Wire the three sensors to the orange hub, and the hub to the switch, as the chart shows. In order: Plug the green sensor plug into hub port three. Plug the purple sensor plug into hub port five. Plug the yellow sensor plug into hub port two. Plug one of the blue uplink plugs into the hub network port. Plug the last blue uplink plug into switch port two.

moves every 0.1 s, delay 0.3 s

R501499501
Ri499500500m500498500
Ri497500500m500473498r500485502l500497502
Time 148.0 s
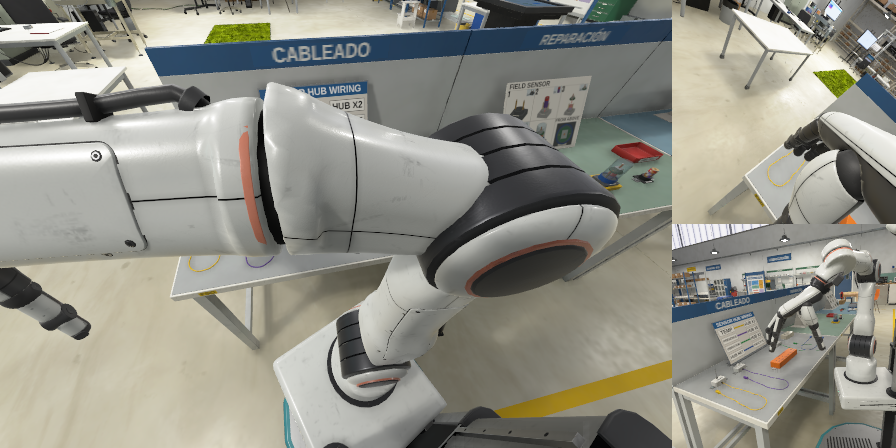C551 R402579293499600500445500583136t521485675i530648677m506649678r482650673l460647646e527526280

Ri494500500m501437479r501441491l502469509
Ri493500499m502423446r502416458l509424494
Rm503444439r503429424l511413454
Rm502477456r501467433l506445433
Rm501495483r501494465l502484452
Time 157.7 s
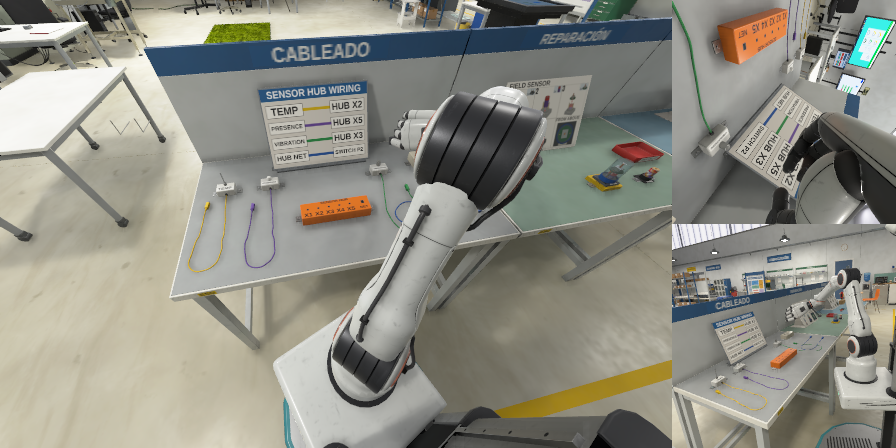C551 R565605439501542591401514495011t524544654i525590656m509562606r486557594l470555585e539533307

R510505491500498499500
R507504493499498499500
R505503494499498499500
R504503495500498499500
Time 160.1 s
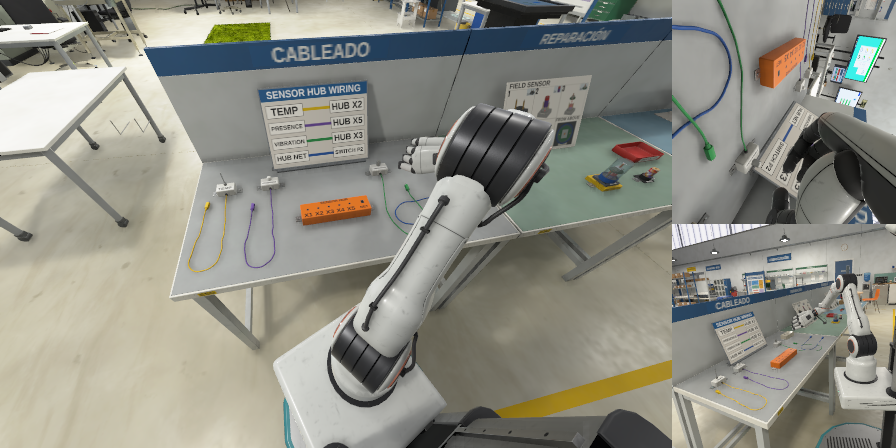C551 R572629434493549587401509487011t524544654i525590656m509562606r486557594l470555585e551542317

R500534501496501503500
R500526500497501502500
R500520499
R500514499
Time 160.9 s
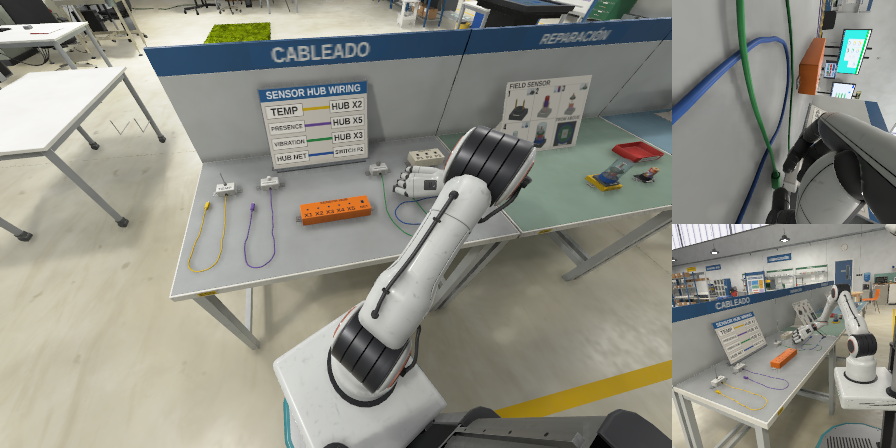C551 R573656435490556583401500488011t524544654i525590656m509562606r486557594l470555585e559553327

R500500500
R500501499
R499503499
R499504499
R499504499
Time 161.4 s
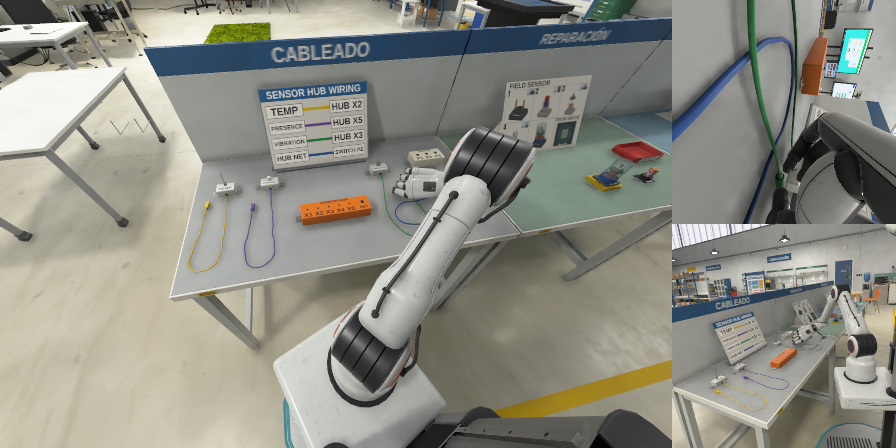C551 R573657435491556582401500489011t524544654i525590656m509562606r486557594l470555585e559553327

R499504499
R499504499t501499501
hold
Ri500499501
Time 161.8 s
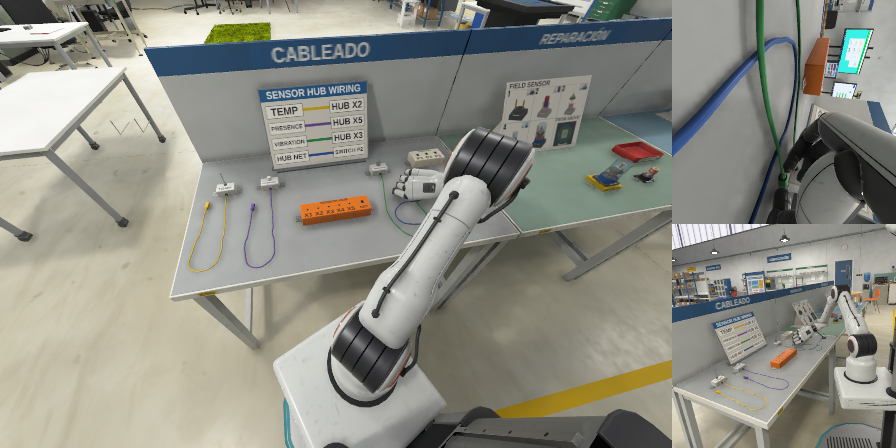C551 R573658436491556583401500489011t523544654i525591656m509562606r486557594l470555585e560554328

Rt502499502
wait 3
Rt501504501i500494500
Rt501504500i501495500
Ri501494500
Rt501503500i501494500
hold
Rt501502500i501494499
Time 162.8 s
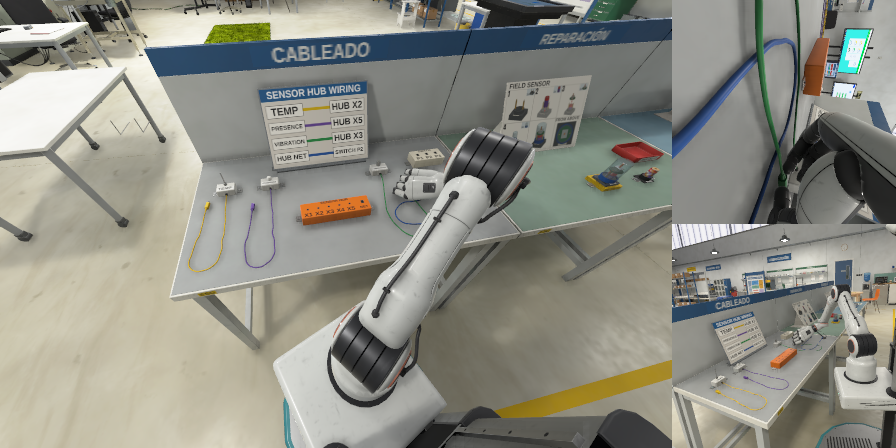C551 R573658435491556583401500489006t523547655i525588657m509561605r486557594l470555585e560553328

Rt501503500i501493499
hold
Rt501503500
Rt501503500i501494499
Rt501503500i501494499
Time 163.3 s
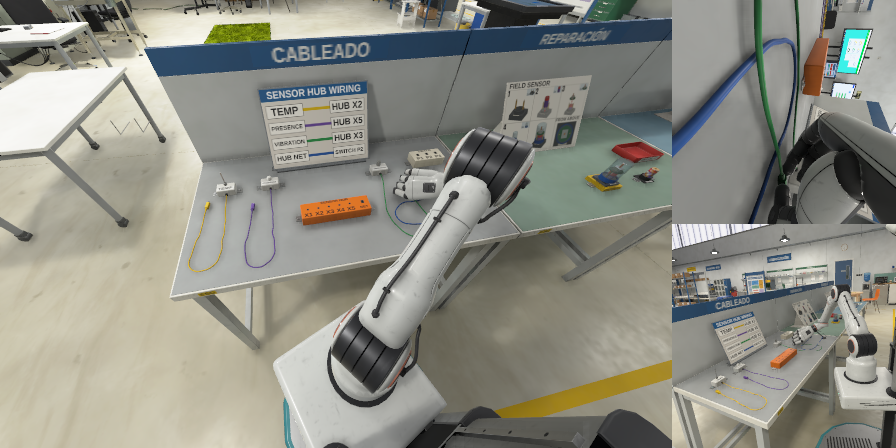C551 R573658435491556583401500489002t524550655i525585657m509561605r486557594l470555585e560553328

Rt501499500i501494499
Rt501502498i501496497m500500499r500500499l500500499
Rt502506496i502492495m500500496r500500496l500500497
Rt502510495i502489494m500499495l501500496
Ri502490496m500500495r500500496l501501496
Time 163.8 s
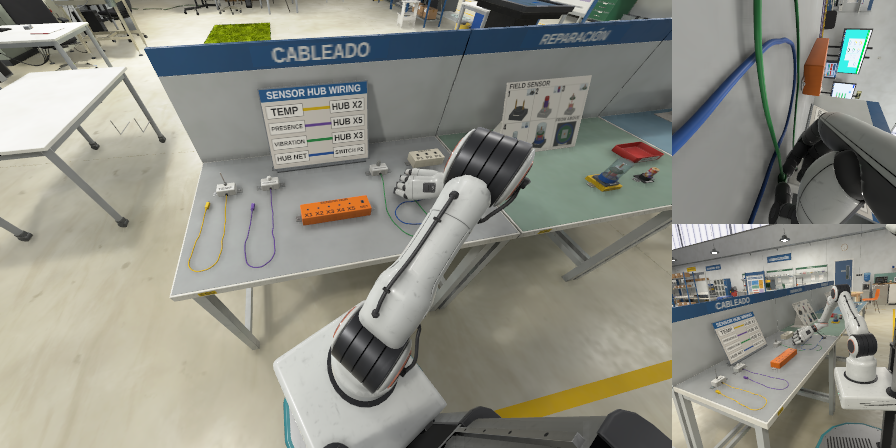C551 R573658436491556583401500489000t524551655i525583657m509561605r486557594l470555584e560553328

Rm500500495r500500496l501501496
Rm500500495r500500496
Rm500500496r500501496l501501497
Rm500500496r500501496l500501497
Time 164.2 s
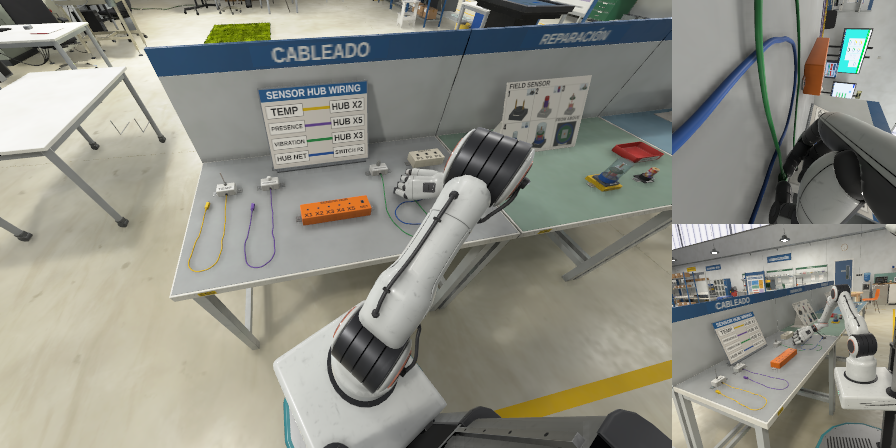C551 R573658436491556583401500489000t524553653i526582656m509561599r486557589l470556580e560554328

Rm500500496r500501496l500501497
R499496499m500500496r499501496l500501497
R499490499
R498481499500501500500t501507497i501492496m500502498r499501497l500501498
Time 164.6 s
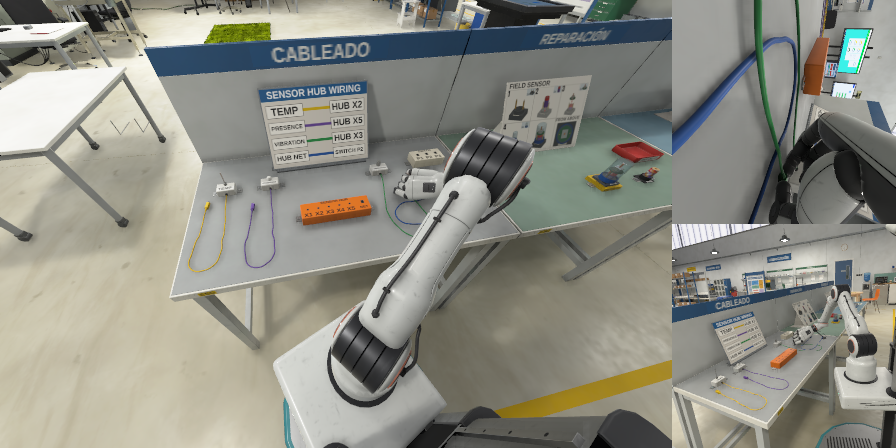C551 R573658436491556583401500489000t524553653i526582656m509561593r486558584l470558576e560553328

R496474498499502500500t500504498i500495498m500502498r500502498l500501498
R490466496495504502500t500503499
R483460493491507506500m500501499r500502499
R477457491488509508500t501505498i501495498
